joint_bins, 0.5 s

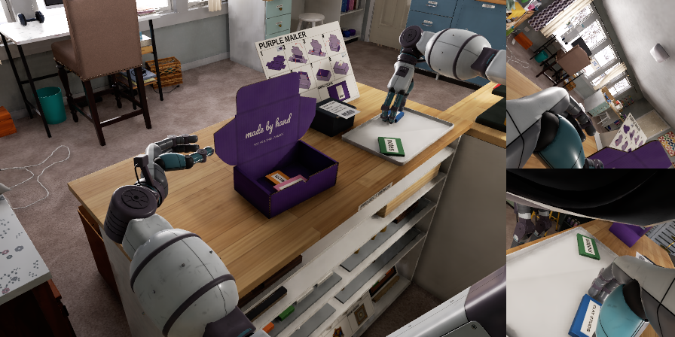R joints 66 48 -35 46 91 -103 -110, 693 -575 24, 0 1 -100, -17 99 1, 80, tips 21 7 153, 30 108 155, 6 108 154. L joints 36 27 -1 86 100 -60 25, 760 218 179, -5 -100 -5, -100 5 8, 40, tips 21 -28 153, 30 -88 154, 6 -88 154. Torso joints 531. Base. Camera 105 647 652, 61 -56 -57, -68 -74 0

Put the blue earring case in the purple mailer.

127 128 128 130 127 129 129 112 128 132 128 128 121 128 128 121 128 128 128 128 128 128 128 128 87 128 128 128 128 128 128 128 128 128 128 128 128 128
